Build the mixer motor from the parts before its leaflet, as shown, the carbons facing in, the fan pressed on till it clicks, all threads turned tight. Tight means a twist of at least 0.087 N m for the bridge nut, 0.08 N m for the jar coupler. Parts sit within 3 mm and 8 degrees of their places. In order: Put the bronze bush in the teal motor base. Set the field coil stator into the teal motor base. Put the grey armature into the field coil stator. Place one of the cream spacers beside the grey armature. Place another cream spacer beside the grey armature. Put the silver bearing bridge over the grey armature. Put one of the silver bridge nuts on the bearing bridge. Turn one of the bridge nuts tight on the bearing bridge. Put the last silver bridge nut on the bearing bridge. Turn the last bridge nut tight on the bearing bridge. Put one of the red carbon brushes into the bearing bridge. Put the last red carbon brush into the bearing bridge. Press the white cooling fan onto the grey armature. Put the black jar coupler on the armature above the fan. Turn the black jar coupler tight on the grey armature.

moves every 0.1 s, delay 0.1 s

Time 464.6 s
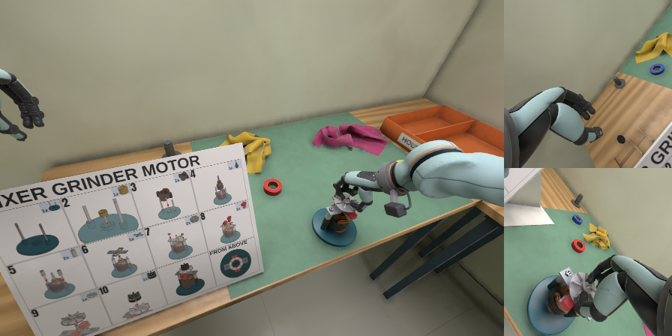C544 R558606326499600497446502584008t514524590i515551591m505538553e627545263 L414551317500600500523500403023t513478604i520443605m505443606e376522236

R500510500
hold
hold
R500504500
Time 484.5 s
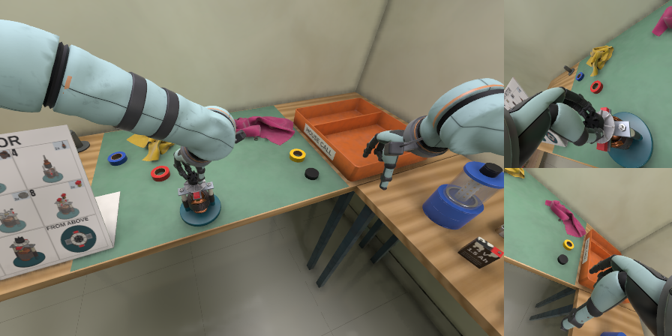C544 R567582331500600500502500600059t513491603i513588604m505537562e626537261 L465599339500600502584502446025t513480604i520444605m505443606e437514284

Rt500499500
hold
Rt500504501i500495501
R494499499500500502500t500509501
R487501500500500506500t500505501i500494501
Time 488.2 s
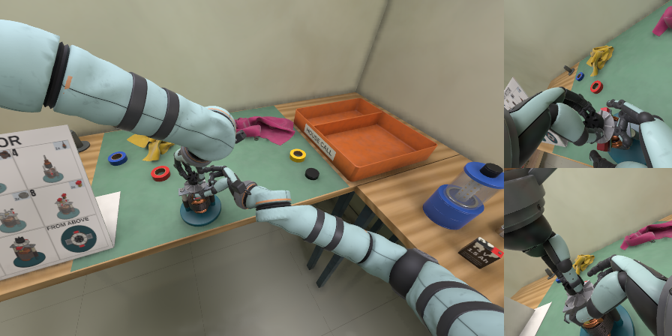C544 R469603338403526500500500600047t513499604i513579605m505537563e577607285 L465599338500600502584501446025t513480604i520444605m505443606e437514284

R494500499e494501501
Re498500501 Lt499491498i499504500m501505498
hold
hold
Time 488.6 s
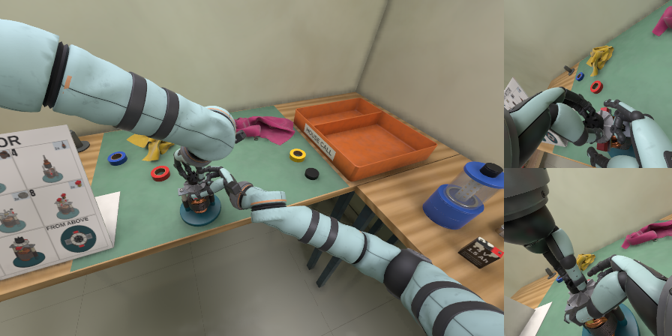C544 R467604338403526500500500600047t513499604i513579605m505537562e575608285 L465598338500600502584502446025t512480604i520443605m506443606e437514284

Rt500506500i500495500
Rt500512500i500489500
Rt500502500i500499500
Rt500506500i500495500m500500499
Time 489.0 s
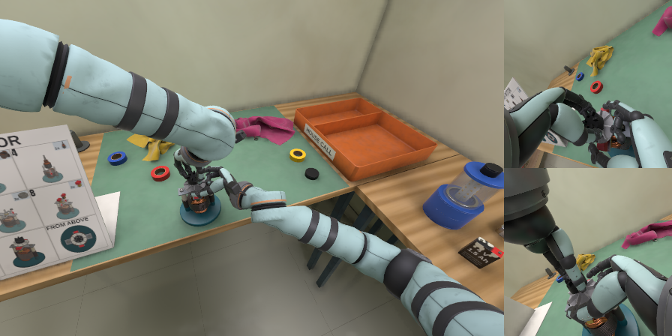C544 R467604338404526500500500600036t513506604i513572606m505537562e575608285 L465598338500600502584502446025t511480604i520443606m506443606e437514284

Rt500508500i500492500m500500497 Lt502492498
hold
Rt500508499i500493499m500500497
Rt500509499i500493499m500500497
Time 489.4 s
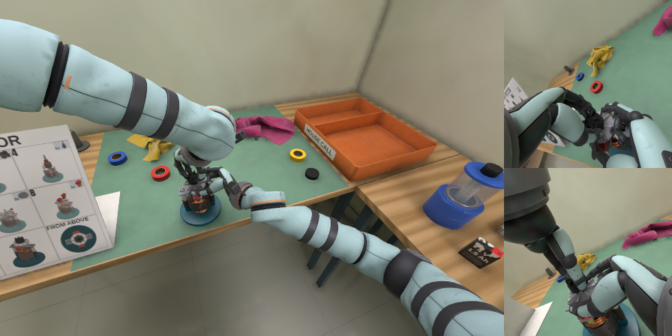C544 R467604338403526500500500600029t513511604i513567606m505537559e575608285 L465598338500600502584502446025t513480604i520443606m506443605e437514284

R500498499t500509499i500493499
Rm500500497
Rt500505500i500496500
Rt500503500i500497500m500500499
Rt500502500i500498500m500500501
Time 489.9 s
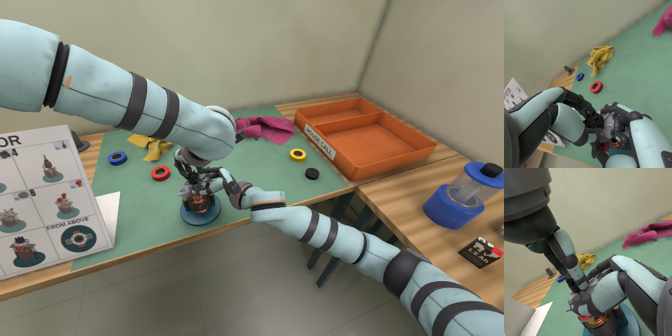C544 R467603338403526500500500600026t512512604i513566605m505537555e575608285 L465598338500600502584502446025t513480604i520443606m506443605e437514284

Ri500499500m500500503
Rt500502500m500500503 L499500499
Ri500500499m500500503
Rt500501500 L500500499500500501500
Rm500500502 L500499499
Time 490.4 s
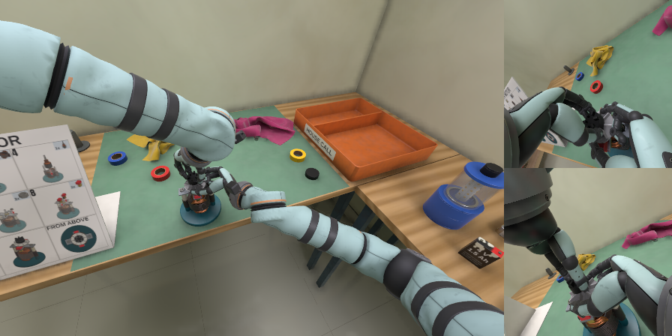C544 R467603338403526500500500600027t512512604i513566605m505537559e575608285 L465599339499600502584502446025t513480604i520443606m506443605e437514284

Ri500500501
hold
Rm500500501 L499499499500506500500
L499499499500517500500
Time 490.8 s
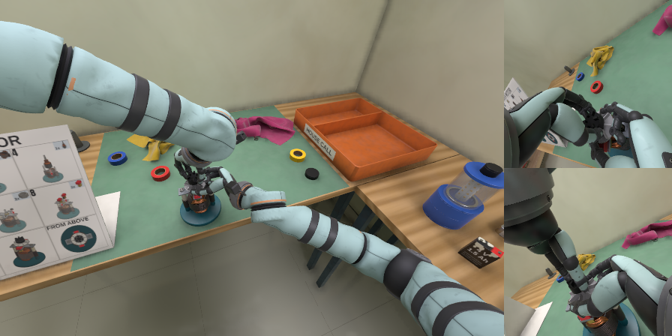C544 R467603338403526500500500600027t512512604i513566606m505537560e575608285 L465599339499600502583502445025t513480604i520443606m506443605e438515285

Rm500500501 L500499499500526499500
L500499499500530499500
L499499499500533500500
L499499499500535500500
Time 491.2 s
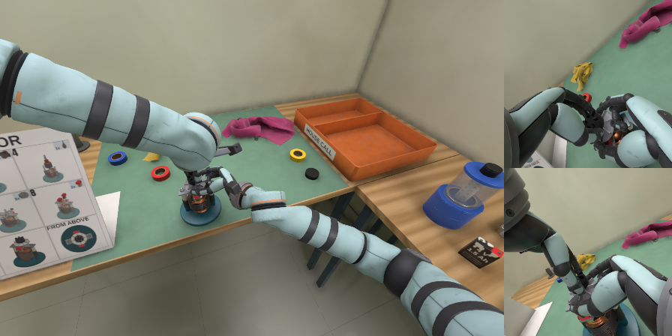C544 R467603338403526500500500600027t512512604i513566606m505537560e575608285 L465599339500600502549502413025t513481604i520443606m506443605e423516283

L500499499500537499500
L500499499500538499500
L499499499500539500500
L500499498500540500500
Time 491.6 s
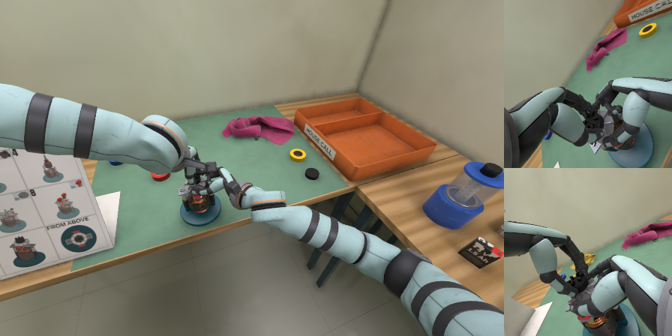C544 R467603338403526500500500600027t512512604i513566606m505537560e575608285 L465599339501600502501502400025t513481604i520443606m506443605e410521280

L500499498499541499500
L500500498499541499500
L500499499500540499500
L500499499500540499500
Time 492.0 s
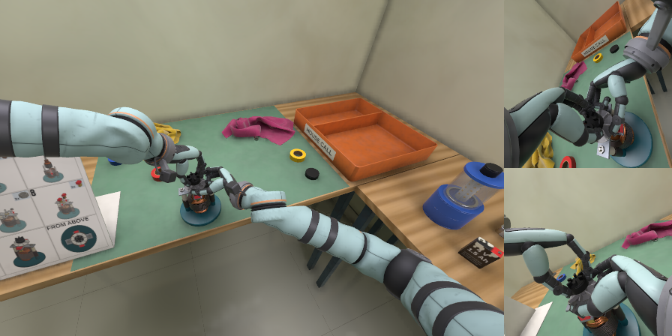C544 R467603338403526500500500600027t512511604i513565606m505537561e575608285 L465599338501600501442501418025t513480604i520443606m506443605e399527276

L500499499499541499500
L500499499499541499500
L500499499499540499500
L500499498499538499500
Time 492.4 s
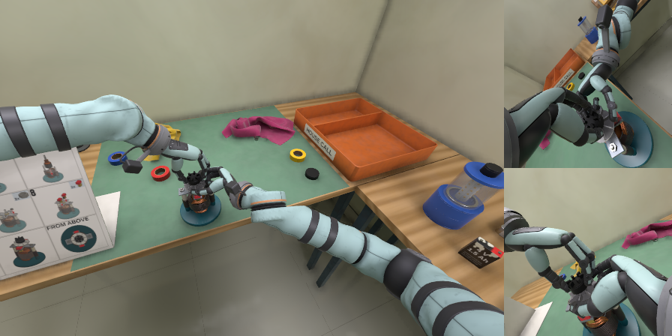C544 R467603338404526500500500600027t512511604i513565606m505537561e575608285 L465599338501600500403501474025t513480604i520443606m506443605e396544279

L501499498500536499500
L501498498500534499500e524527518
L501498499500531500500e527529517
L500499499500529500500e530524516
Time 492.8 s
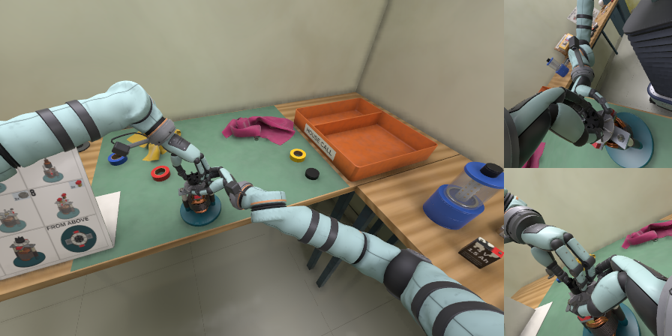C544 R467603338404526500500500600027t512511604i513565606m505537561e575608285 L465599338502600499402502521025t513480604i520443606m506443605e403552284

L500499498500522501500e526516513
L500499498500510501500
hold
hold
